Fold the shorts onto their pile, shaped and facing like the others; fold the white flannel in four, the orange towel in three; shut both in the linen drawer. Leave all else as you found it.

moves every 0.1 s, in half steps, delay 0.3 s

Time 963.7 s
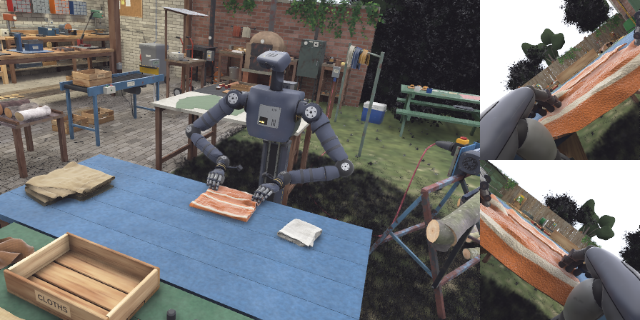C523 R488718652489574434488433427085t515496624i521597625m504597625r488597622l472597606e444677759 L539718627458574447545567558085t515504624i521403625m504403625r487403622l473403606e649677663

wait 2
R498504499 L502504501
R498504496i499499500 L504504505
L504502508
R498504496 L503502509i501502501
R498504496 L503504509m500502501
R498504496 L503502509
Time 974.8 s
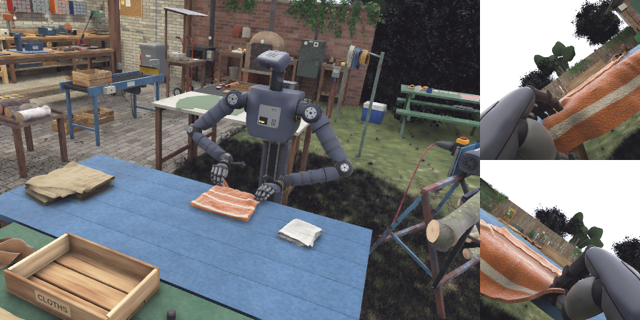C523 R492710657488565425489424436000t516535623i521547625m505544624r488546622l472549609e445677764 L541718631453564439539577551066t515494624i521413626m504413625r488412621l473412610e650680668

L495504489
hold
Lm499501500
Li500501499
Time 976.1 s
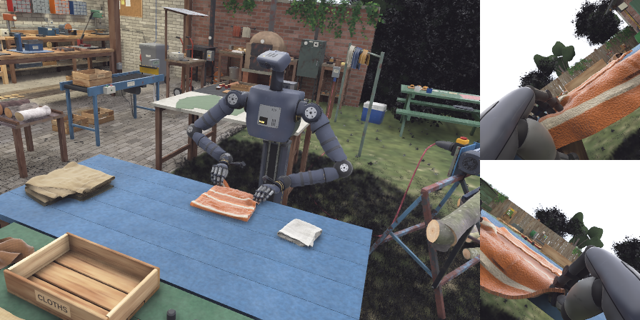C523 R492710657488565425489424436000t516535623i521547625m505544624r488546622l472549609e445677764 L540718628453564439539577551066t515494624i522413625m504413625r488412621l473412610e649680666

L496504492
L499504492
L500504493
L499504494
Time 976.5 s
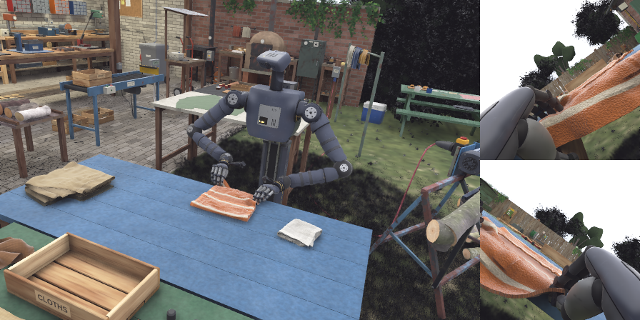C523 R492710657488565425489424436000t516535623i521547625m505544624r488546622l472549609e445677764 L539718627453564439539577551066t515494624i521413625m504413626r488412621l473412610e648680666

hold
hold
hold
L500502503500500500500t500491500i500509500m500509499r500509500l500506500
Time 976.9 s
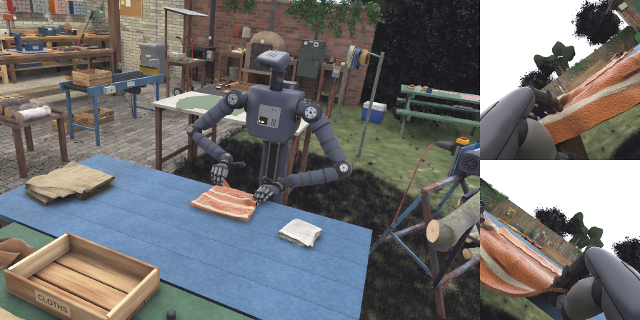C523 R492710657488565425489424436000t516535623i521547625m505544624r488546622l472549609e445677765 L539718626453564439539577551066t515494624i521413625m504413626r488412621l473412610e648680666

L501500506t500495500i500503500m500501499r500507500l500505500
L503498509497500500500t501481499i500510500m500505499r500506500l500504499
L504498512496500502500t500496500i500505500m500499500r500504500l500501499
L505498513495500504500t500497500i500505500r500505500l500503500
L504498512495500504500t500502501i500505500l500505500
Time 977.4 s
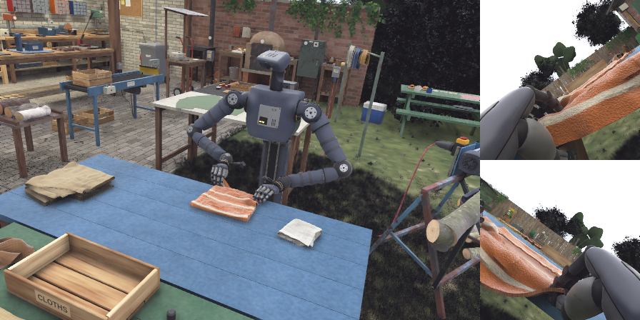C523 R492710656488565425489424436000t516535623i521547625m505544624r488546622l472549609e445677764 L539717626453563439538577551058t515488624i521416625m504415625r488419621l473417610e648680666

L503496509495500504500i500505500r500503500
L503492507495500504500t500499500i500505500l500502500
L502490504t501485497i500507499m500505499
L502488501498500503500t502469491i500515497m500511499
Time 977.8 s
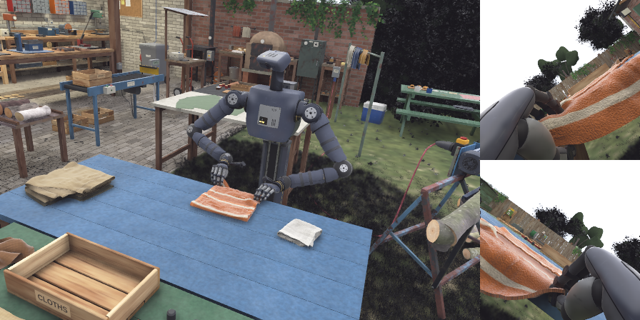C523 R492710656488565425489424436000t516535623i521547625m505544624r488546622l472549609e445677765 L540716629451560436536580547050t515483624i521421626m504415625r488423621l473421609e649681668

L500486503t504457483i500521494m500515497r500501500l500501500
L500482503t503462486i500517496m500511498r500503500l500503500
L500482500497500500500t502474491i500510498m500506499r500505500l500505500
L500478503t500481494i499506499m500501501r500506500l500506500
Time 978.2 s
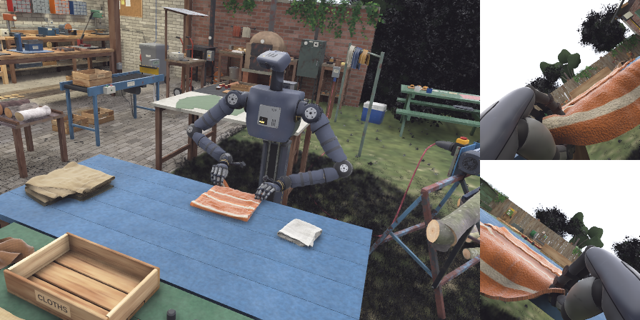C523 R492710656488565425489424436000t516535623i521547625m505544624r488546622l472549609e445677765 L540715630450558435535582546040t516479624i521428625m504419624r488424621l473422609e649681668

L502474504t499485496i500503500r500506500l500506500
L503474507t499487497i500500501m500499502r500505500l500505500
L504476508t499490498i500497501m500499501r500504500l500504500
L502490504t498515501i500487502m500495501r500492500l500492500
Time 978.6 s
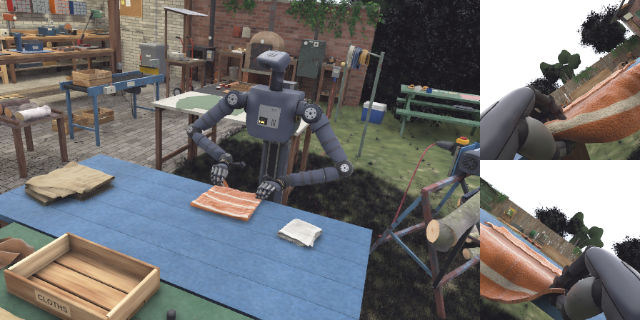C523 R492710656488565425489424436000t516535623i521547625m505544624r488546622l472549609e445677765 L541714631450557435535582546026t517474624i521437623m504430623r488429621l473427609e650680669

L500496500501500498500t498522502
L502498501t499516502
Lt500505500
Lt500499500i500499500
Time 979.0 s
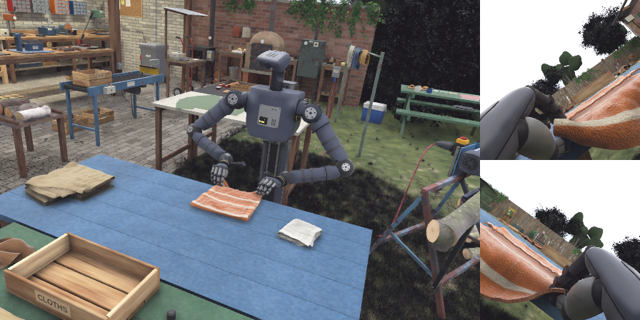C523 R492710657488565425489424436000t516535623i521547625m505544624r488546622l472549609e445677765 L541709632450556434534583545021t516467623i521434624m504428625r488432622l472430609e651679669

hold
L500500500
R500496500 L500496500499500502500
R500494500 L500492500
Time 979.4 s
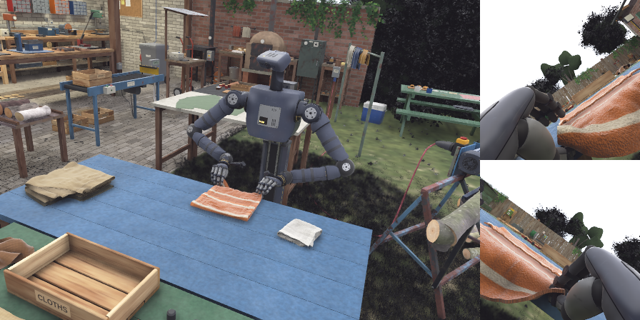C523 R492710657488565425489424436000t516535623i521547625m505544624r488546622l472549609e445677764 L541708633450557435535582545043t515483624i521425625m504424625r488424622l472422609e652679669

R498492499 L500490500496500502500
R498488499 L500488500496500502500
R501486498 L500486500495500504500
R501484498 L500482500495500504500
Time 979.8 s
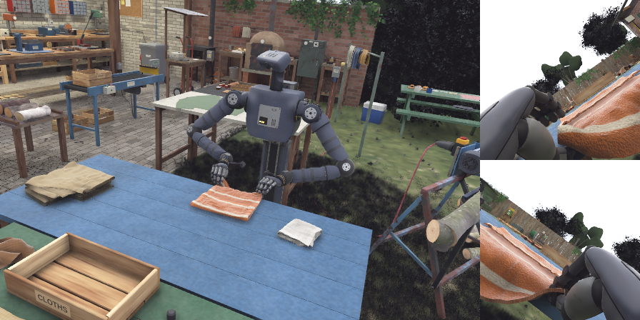C523 R492709656488565425489424436000t516535623i521547625m505544624r488546622l472549609e445677765 L541708633450556434534583545043t515482624i521425625m504424625r488424622l472422609e652679669

R498484499 L500482500495500504500
R498484499 L500482500495500504500
R498486499 L500484500495500504500
R498486499 L500486500495500504500
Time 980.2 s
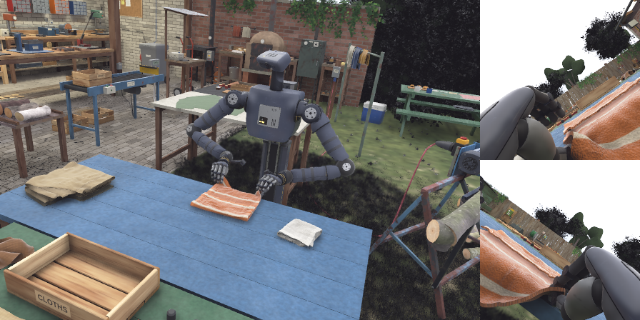C523 R492706656488565425489424436000t516535623i521547625m505544624r488546622l472549609e444677764 L541704632448552432532585541043t515482624i521425625m504424625r488424622l472422609e652679669

R500488500 L500490500497500505500
R501492498 L500492500498500503500
L500494500
R500498500
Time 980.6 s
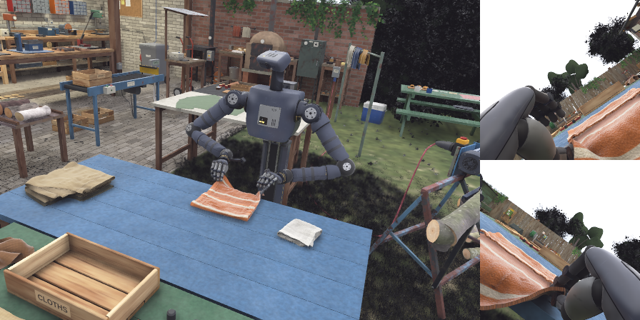C523 R491703656488565425489424436000t516535623i521547625m505544624r488546622l472549609e443676764 L541701632447548430529588538043t515482624i521425625m504424625r488424622l472422609e652679669

hold
hold
hold
L497496493504500498500t500497500i500503500m500503500r500503500l500503500
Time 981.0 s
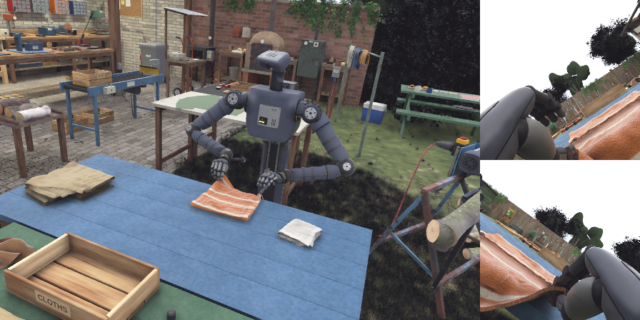C523 R491702656488565425489424436000t516535623i521547625m505544624r488546622l472549609e443676764 L541700632446547430529588537043t515482624i521425625m504424625r488424622l472422609e652679669

L492490487510500492500t500495500i500505500m500504500r500505500l500504500
L488482482514500488500i500505500m500504500l500504500
L483480479517500485500t500496500m500504500r500503500l500503500
L479480474520500485500t501491498i500505499r500505500l500505500
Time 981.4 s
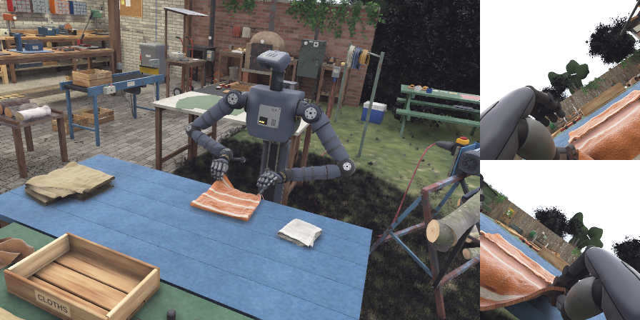C523 R491702656488565425489424436000t516535623i521547625m505544624r488546622l472549609e443676764 L541699632447548431529588539042t515482624i521425625m504425625r488425622l472423609e652678668

L477480470521500483500t500498500i500501500r500501500l500501500
L476482468523500482500t501489498i500506499m500502500e473482455
L474486467525500481500t500503501i500499500m500499500l500499500
L473490469525500481500i500498501m500500501
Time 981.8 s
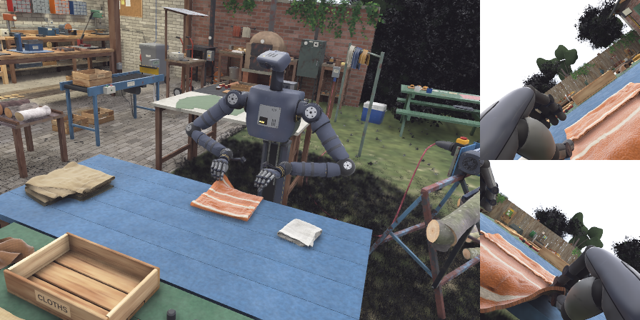C523 R491702656488565425489424436000t516535623i521547625m505544624r488546622l472549609e443676764 L537696626453564439539577551028t515474623i521432625m504430625r488431622l472429609e651676664

L471492468523500482500m500499500
L469496464523500482500i500498500
L464498458524500483500
L459500454524500483500e444472451
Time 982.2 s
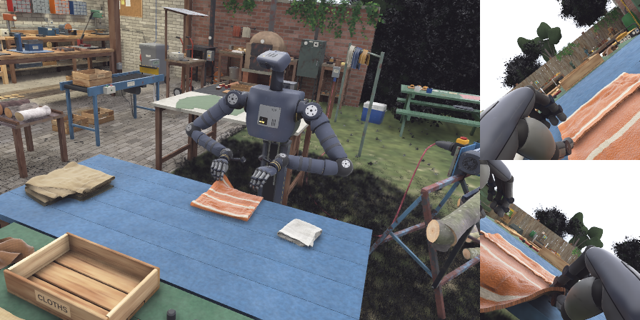C523 R491702656488565425489424436000t516535623i521547625m505544624r488546622l472549609e443676764 L532693620463579451548561563028t515474624i521432625m504430625r488430622l472428609e644673654

L454504454524500483500
L454506451523500482500
L454508454523500482500
L458510456523500482500
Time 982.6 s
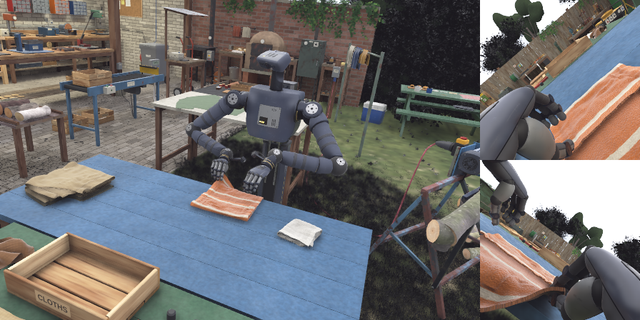C523 R491702656488565425489424436000t516535623i521547625m505544624r488546622l472549609e443676764 L525693612473589464554545571030t515476624i521431625m504430625r488430622l472428609e633668644

L464512460521500483500
L473514469522500486500
L483518479520500485500
L490526486515500489500
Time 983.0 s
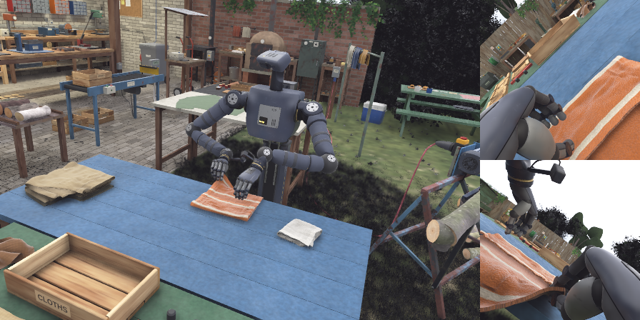C523 R491702656488565425489424436000t516535623i521547625m505544624r488546622l472549609e443676764 L515696602487598483560521577030t515476624i521431625m504430625r488430622l472428609e618663637

L494536491511500491500
L499538494507500493500e486500500
L500530497505500496500
L500516497
